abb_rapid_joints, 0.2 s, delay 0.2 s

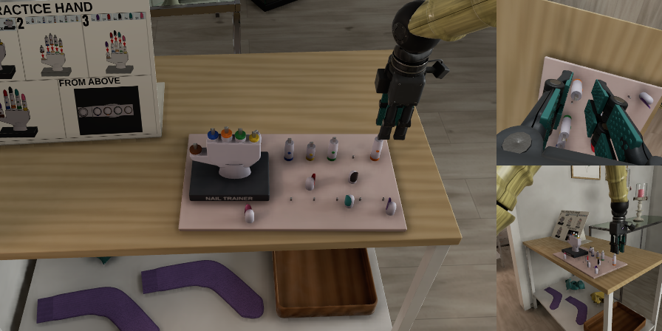R joints 145 18 1 100 -21 -45 122, 755 -358 110, 1 0 -100, -89 45 -1, 29. Torso joints 482. Camera 156 228 869, 61 -27 -74, -42 -91 -1
MoveAbsJ [144.6,17.7,0.8,100.0,-20.9,-44.8,121.9], vmax, fine, tool0;
g_MoveTo 28.9;
Set_torso [482.5];

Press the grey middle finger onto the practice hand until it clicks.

MoveAbsJ [144.2,17.7,0.9,99.9,-21.0,-44.5,121.6], vmax, fine, tool0;
